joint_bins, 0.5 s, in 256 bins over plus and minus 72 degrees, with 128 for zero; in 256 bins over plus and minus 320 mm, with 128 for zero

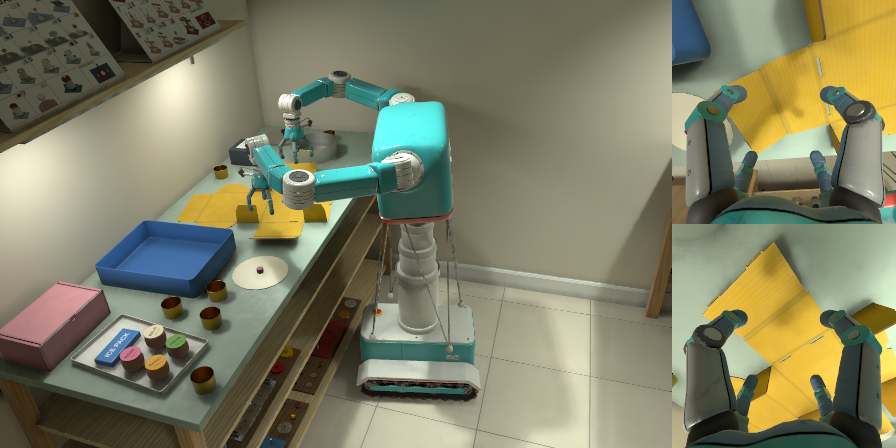R joints 93 57 -73 100 100 -91 -35, 478 -195 122, 0 1 -100, -14 99 1, 101, tips 0 -58 123, 57 0 124, 0 57 123, -56 0 123. L joints 88 51 -65 91 -85 98 -6, 504 197 122, -2 1 -100, 44 -90 -2, 101, tips 0 57 123, 58 0 123, 0 -57 123, -56 0 123. Torso joints 338. Base. Camera -28 1883 1084, 15 -84 -52, -99 -13 -8

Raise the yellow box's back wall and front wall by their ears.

128 126 130 140 128 127 119 137 128 133 128 121 128 128 128 121 128 135 128 128 133 117 124 109 127 129 181 137 128 124 128 121 128 128 128 135 128 135 128 128 128 128 128 128
